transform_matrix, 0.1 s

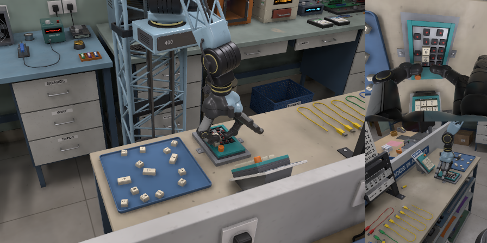R 626 -119 43, 2 9 -100, 14 99 9, 15, tips 0 -20 157, 30 122 159, 0 18 160, -30 122 159. Camera 1317 -691 686, -71 44 -55, 52 86 1
matrix: -0.990 0.142 0.017 0.626 0.143 0.986 0.087 -0.119 -0.004 0.089 -0.996 0.043; gripper: 0.015; thumb: 0.000 -0.020 0.157; index: 0.030 0.122 0.159; middle: 0.000 0.018 0.160; ring: -0.030 0.122 0.159

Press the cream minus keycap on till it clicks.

matrix: -0.990 0.141 0.017 0.626 0.142 0.986 0.089 -0.119 -0.004 0.091 -0.996 0.037; gripper: 0.016; thumb: 0.000 -0.021 0.158; index: 0.030 0.125 0.157; ring: -0.030 0.125 0.157
